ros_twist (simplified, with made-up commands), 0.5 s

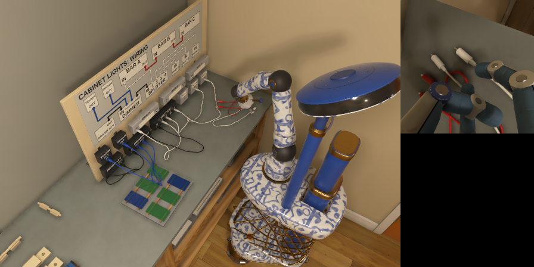R 381 -283 55, -10 -56 -82, 14 81 -57, 28, tips 0 28 103, 16 10 147, -17 10 147. Base. Camera -147 976 1360, 38 -53 -76, -82 -57 0

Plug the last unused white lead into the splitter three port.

twist: {linear: {x: -0.005, y: -0.031, z: -0.041}, angular: {x: 0.00, y: 0.00, z: 0.02}}
gripper: {position: 0.028}
thumb: {thumb_x: 0.000, thumb_y: 0.000, thumb_z: 0.000}
index: {index_x: 0.000, index_y: 0.000, index_z: 0.000}
middle: {middle_x: 0.000, middle_y: 0.000, middle_z: 0.000}
cmd_vel: {linear: {x: 0.000, y: 0.000}, angular: {z: 0.000}}
